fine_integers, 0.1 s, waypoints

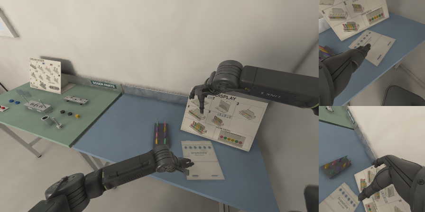R 508 -270 348, 0 0 -100, 100 0 0, 81, tips 13 -11 103, 20 89 104, 5 90 105, -8 34 55, -18 33 50. L 323 -172 95, -45 -13 -89, -71 65 27, 24, tips 46 -87 62, 22 -120 81, 3 -129 86, -15 -122 82, -33 -103 71. Base. Camera 137 -21 690, 74 -17 -65, -22 -98 0
50814,-27032,34848,-22201,-22200,15,8060,1267,-1062,10321,1968,8893,10430,540,8961,10528,-848,3392,5546,-1812,3278,5001,32257,-17218,9491,11446,-24043,-1071,2449,4625,-8734,6207,2218,-11996,8114,319,-12890,8578,-1476,-12157,8166,-3339,-10343,7124,0,0,0

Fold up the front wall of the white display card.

50831,-26910,34876,-22202,-22215,-3,8060,1252,-1034,10329,1975,8899,10427,546,8962,10529,-857,3426,5511,-1723,3270,4989,31219,-20743,10584,10224,-26830,-1049,2517,4625,-8737,6204,2222,-11998,8110,323,-12887,8582,-1499,-12124,8168,-3347,-10453,7074,12,-20,4
